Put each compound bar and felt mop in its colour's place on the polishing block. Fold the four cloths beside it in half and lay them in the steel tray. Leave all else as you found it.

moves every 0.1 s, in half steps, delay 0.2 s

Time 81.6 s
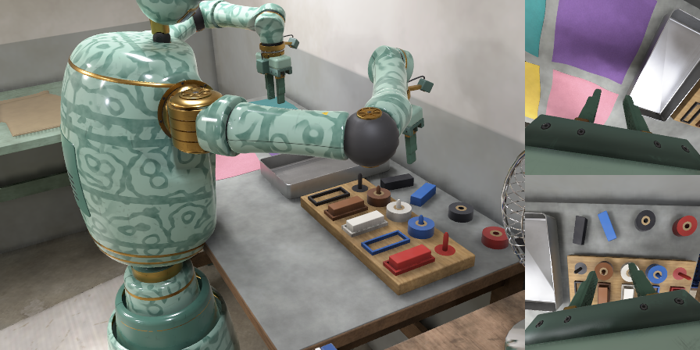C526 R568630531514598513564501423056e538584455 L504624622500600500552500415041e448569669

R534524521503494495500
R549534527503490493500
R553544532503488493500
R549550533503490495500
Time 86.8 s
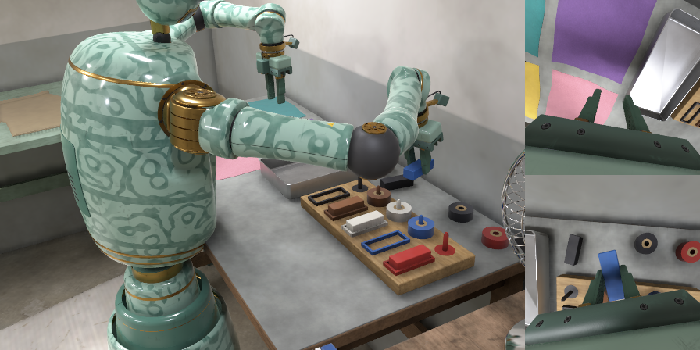C526 R578640533520596517565500424027e537591454 L504625622500600500552500415041e448569669

R455500428498514500500
R455500430498514502500
R455500430500514502500
R457500428500514500500
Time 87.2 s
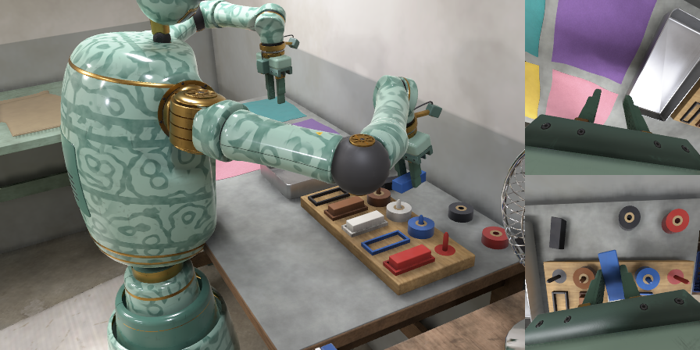C526 R569640516522596515556500417027e529590440 L504625622500600500552500415041e448569669

R457502428500514500500
R457504432498514502500
R460510437498512502500
R468522448500510500500
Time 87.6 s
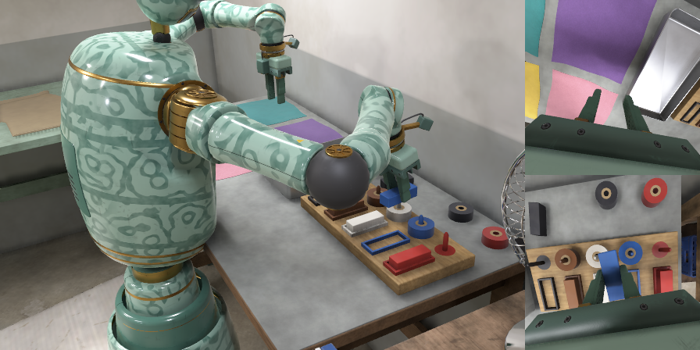C526 R561640503523596513549500413027e517587428 L504624622500600500552500415041e448569669

R478532461500508500500
R486536474
R492534485500504500500
R495526491
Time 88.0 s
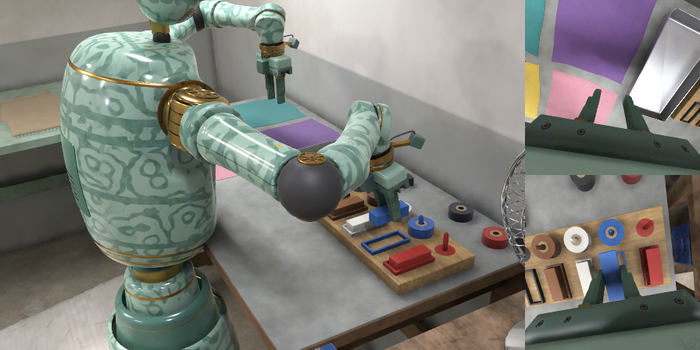C526 R555647493523597511542500409027e509586422 L504624622500600500552500415041e448569669

R495516493
R497506496
hold
hold
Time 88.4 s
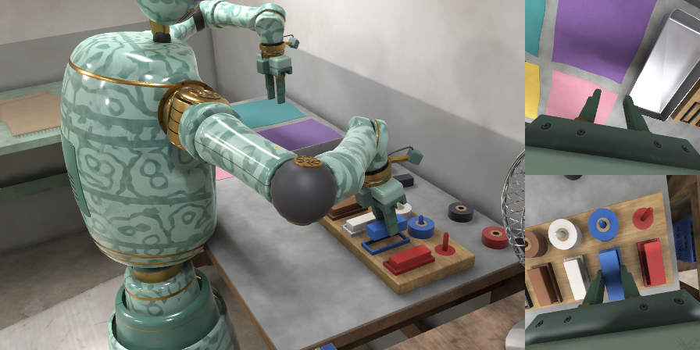C526 R554651492524597511541500409027e508587421 L504624622500600500552500415041e448569669

hold
hold
R500498502
hold
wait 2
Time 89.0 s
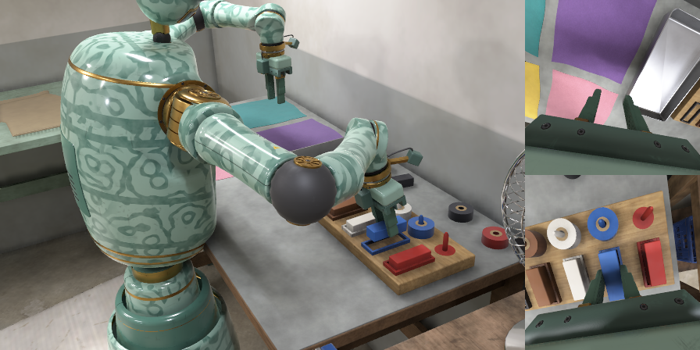C526 R554651492524597511541500409027e509587421 L504625622500600500552500415041e448569669

R498502500
R498506500
R500512500
R500514498
R498516498
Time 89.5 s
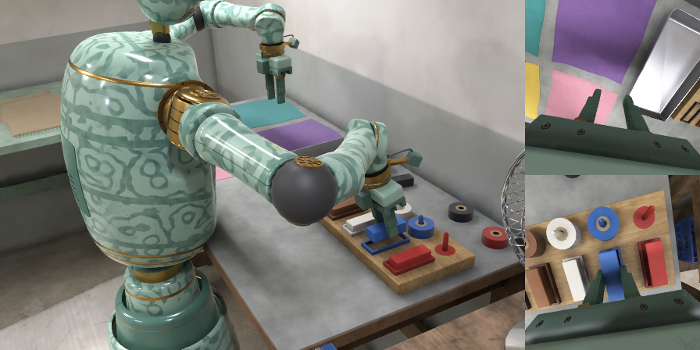C526 R554652492524597511541500409027e509587422 L504625622500600500552500415041e448569669

R498516498
R498514500
R500508500
R498508500
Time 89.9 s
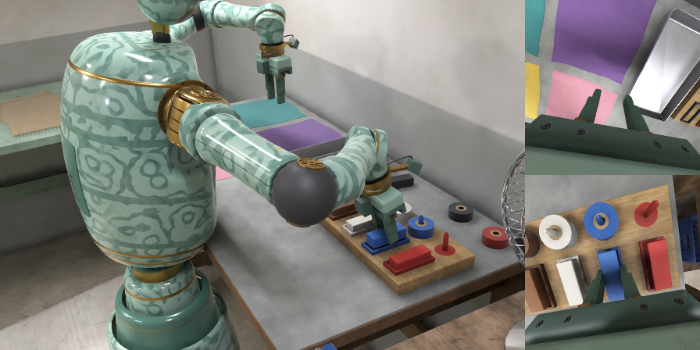C526 R554655492524596511541500409027e509588422 L504624622500600500552500415041e448569669

hold
hold
R500504498
R500500498497500505519
hold
